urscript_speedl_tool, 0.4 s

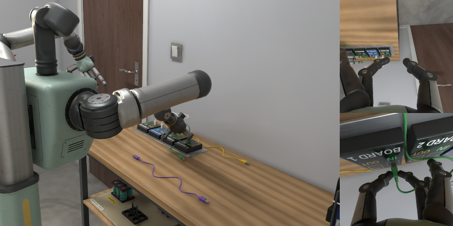R 106 584 1498, 52 64 56, -64 -14 75, 8, tips 0 -16 144, 23 75 146, 0 10 147, -23 76 146. L -359 386 1638, 37 90 23, -52 0 85, 29, tips 0 24 145, 23 -103 129, 0 -23 147, -23 -103 129. Base. Camera 1427, 1 30 95, 100 -4 0

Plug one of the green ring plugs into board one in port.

speedl(in_tool([0.012, -0.004, 0.012, 0.00, 0.00, 0.00]), a=5) # right
rq_move(255) # right
set_thumb([0.000, 0.018, -0.020]) # right
set_index([0.000, 0.004, -0.002]) # right
set_middle([0.000, -0.020, -0.035]) # right
set_ring([0.000, 0.003, -0.002]) # right
speedl(in_tool([0.000, 0.000, 0.000, 0.00, 0.00, 0.00]), a=5) # left
rq_move(195) # left
set_thumb([0.000, 0.000, 0.000]) # left
set_index([0.000, 0.000, 0.000]) # left
set_middle([0.000, 0.000, 0.000]) # left
set_ring([0.000, 0.000, 0.000]) # left
set_base([0.000, 0.000, 0.000])
